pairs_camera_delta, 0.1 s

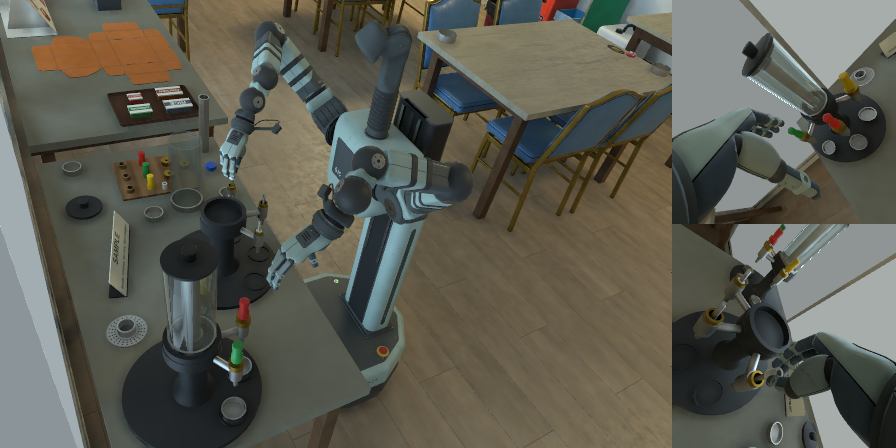R -284 -143 1506, -21 75 63, -35 55 -76, 9, tips 13 28 105, 19 50 105, 5 50 106, -8 36 47. L -85 93 1082, -16 73 67, 84 -26 48, 81, tips 13 10 103, 18 -89 104, 3 -89 105, -11 -90 102. Base. Camera 1939, 16 -73 -66

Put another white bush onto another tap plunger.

R: position x=-1 y=+3 z=+2 grip=-9 thumb thumb_x=+0 thumb_y=+7 thumb_z=-2 index index_x=+0 index_y=-2 index_z=-1 middle middle_x=+0 middle_y=-5 middle_z=-2 ring ring_x=+0 ring_y=+0 ring_z=+0 | L: position x=+0 y=+0 z=+0 | base forward=+0 left=+0 turn_left=+0.0
